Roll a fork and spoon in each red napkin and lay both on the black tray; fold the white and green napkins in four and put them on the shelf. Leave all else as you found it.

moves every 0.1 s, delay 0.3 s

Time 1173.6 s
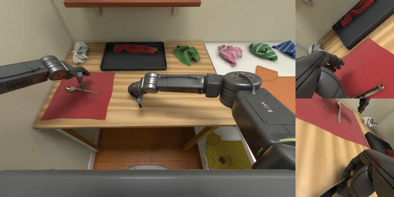C557 R484643345500600500420500560000t514533590i516542592m506537555r492535549l482535545e570577306 L420627358506600496502496400081t513511603i518411604m503410605r490410602l477412586e382553276 E500557

hold
Rm500500501r500499501
hold
hold
Rt500501499i500499498
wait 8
Rt500502499i500497499
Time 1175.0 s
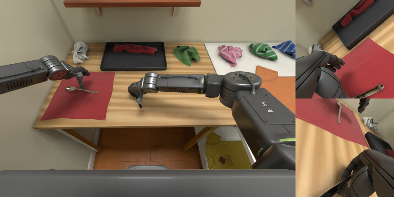C557 R484643345500600500420500560000t514533590i516542591m506537557r492534551l482534546e570577306 L420627358506600496502496400081t513511603i518411604m503410605r490410602l477412586e382553276 E500557

hold
Rt501502499
hold
hold
Ri500499499
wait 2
R502499499500497500500 L501500499
R503500498500493500500 L501501499t500499501i500501501m500501500r500501500l500501500
R505500498500488500500 L501503498501501500500r500500499
R506499498500485500500e501487504 L501504498r500501500
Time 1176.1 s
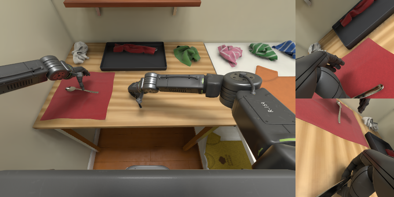C557 R484643345500600500420500560000t515533590i516542591m506537557r492534551l482534546e570577306 L420627358506600496502496400081t513511603i518411604m503410605r490410602l477412586e382553276 E500557

R507499497500482500500 L501504498r500499500l500501501
R508499497500481500500 L500505498501500499500r500500501
R509500497500480500500 L501506497502500499500
R509499497500479500500 L501506497m500501500r500501500l500499500
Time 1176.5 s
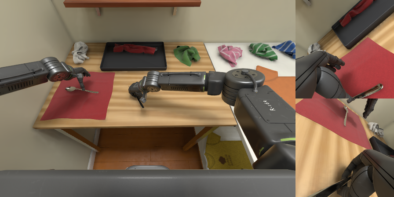C557 R485644344500600500411500546000t515533590i516542591m506537557r492534551l482534546e571574308 L420628358506600497501497400081t513509604i518412604m503411605r490411602l477413586e382554276 E500557

R509499497500479500500 L501506497
R510499496500479500500i500498499 L501506497501500500500
R511499496500479501500 L501506498
R512499496500480501500 L501506498501500500500
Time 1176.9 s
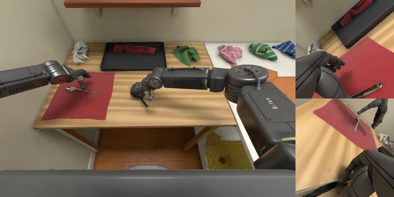C557 R488644344500600500403500526000t515533590i516542591m506537557r492534551l482534546e572572308 L420631358507600499501499400081t513509604i518412604m503411605r490411603l477414587e382555275 E500557

R514499496500481500500 L501506498501500500500
R516499496500482500500 L501507497501500500500
R519500495500482500500 L501508497501500500500
R523500495500482500500e506501498 L501509497501500500500
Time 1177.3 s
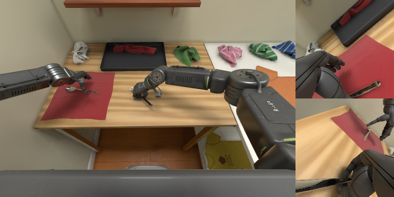C557 R492644343500600500400500499000t515533590i516542591m506537557r492534551l482534546e574575306 L420633357507600500501500400081t513509604i518412604m503412605r490411602l477414587e382556275 E500557

R526500495500482500500 L501509497501500500500
R528499495500483500500t501504499i501496498 L501509496501500500500
R529499495500484500500m500500499r500501499l501500499 L501508497
R530499495500486500500m500501498r500501498 L501508497
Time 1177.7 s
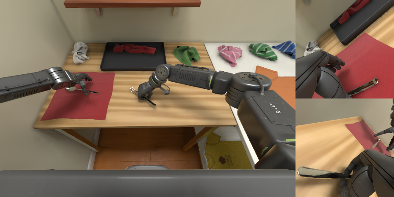C557 R499644341500600500403500477000t515533590i516542591m506537557r492534551l482534546e576576305 L420637357507600501501501400081t513509604i518412604m503412605r490411602l477414587e383558275 E500557

R530499495500488499500l500501499 L501507498
R530499495500490499500l500501499 L501506498
R529499495500492499500m500500499 L501504498
R530500495500493500500r500500499 L501503498
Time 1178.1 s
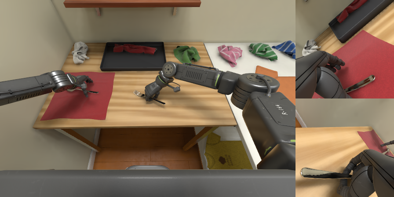C557 R509644340499600500408500460000t515533590i517542591m506538555r492535549l482534545e581576303 L420640356507600501501501400081t513509604i518412604m503412605r490411602l477414587e383559275 E500557

R531500495500495500500e516495494 L501502499
R532500495500495500500 L501502499
R532499495500496500500
R532499495499496500500 L500501499
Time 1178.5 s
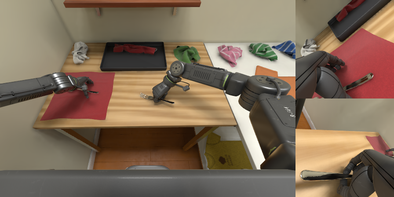C557 R518644339500600501412500453000t515533590i517542591m506538554r492535549l482535544e585576302 L420641356507600501501501400081t513509604i518412604m503412605r490411602l477414587e383560275 E500557

R530499495499497500500 L500501499501500500500
R527499496500497500500
R522500496 L501501499
R517500496500498499500
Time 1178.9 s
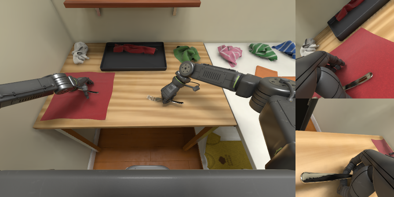C557 R529644337500600500414500449000t515533590i517542591m506538554r492535548l482535544e591575299 L419642356507600501501501400081t513509604i518412604m503412605r490411602l477414587e383561275 E500557

R511500497
hold
R502499499500500500500
hold
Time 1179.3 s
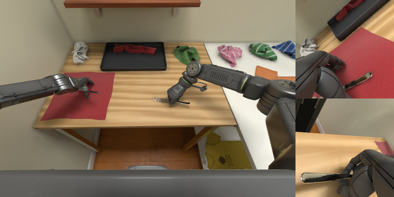C557 R536644336500600500416500446000t515533590i517542591m506538554r492535548l482535544e596574296 L420643356507600502501502400081t513509604i518412604m503412605r490411602l477414587e383561276 E500557

R500499499
hold
hold
hold
R500500499
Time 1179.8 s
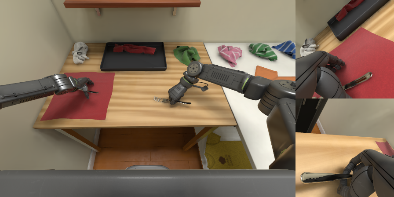C557 R537644336500600500416500446000t515533590i517542591m506538554r492535548l482535544e596574296 L420643356507600502501502400081t513509604i518412604m503412605r490411602l477414587e383561275 E500557

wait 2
R500499499 L500500499
L500502499
L500503499
hold
L501501499
L501502499
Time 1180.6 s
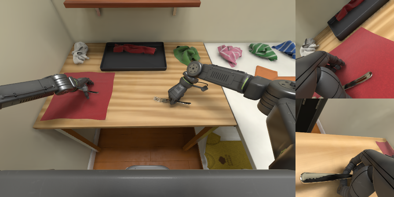C557 R537644336500600500416500446000t515533590i517542591m506538554r492535548l482535544e596574296 L419643356507600502501502400081t513509604i518412604m503412605r490411602l477414587e383561276 E500557

hold
hold
L500501499
hold
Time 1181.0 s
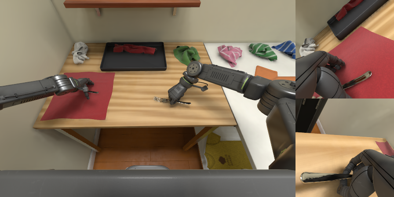C557 R537644336500600500416500446000t515533590i517542591m506538554r492535548l482535544e596574296 L419644356507600502501502400081t513510603i518412604m503412605r490411602l477414587e383562276 E500557

Lm501500501
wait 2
L503501499t499499500
L508501499m500499500
L513501499
L517501499
L520500498t501499500
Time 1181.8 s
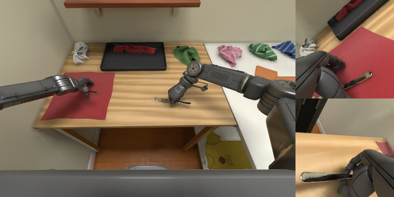C557 R537644336500600500416500446000t515533590i517542591m506538554r492535548l482535544e596574296 L420644356507600503501503400081t512509603i518412604m503411605r490411602l477414587e383562276 E500557

L524500498m500501500
L526500498
L528500499t502500500
L529499499m501501500
